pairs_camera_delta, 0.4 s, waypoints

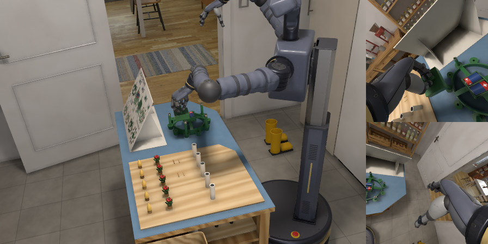R 156 -522 2056, 8 84 54, -93 -14 35, 96, tips 15 -12 123, 21 106 124, 4 106 125, -13 107 122, -28 104 102. L -12 -65 1928, 8 84 53, 99 -13 7, 6, tips 15 -36 123, 24 -57 125, 6 -57 125, -10 -43 56, -22 -42 51. Base. Camera 1161, -8 -84 -54

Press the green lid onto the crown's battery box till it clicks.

R: position x=+0 y=+0 z=+1 rotation rx=-0.1 ry=+0.0 rz=+0.0 | L: position x=+36 y=-38 z=+101 rotation rx=+0.4 ry=-0.5 rz=-0.3 grip=-6 thumb thumb_x=+3 thumb_y=-25 thumb_z=-11 index index_x=-3 index_y=+13 index_z=-5 middle middle_x=+0 middle_y=+11 middle_z=-6 ring ring_x=+0 ring_y=+0 ring_z=+0 little little_x=+1 little_y=+1 little_z=+1 | base forward=+0 left=+0 turn_left=+0.0
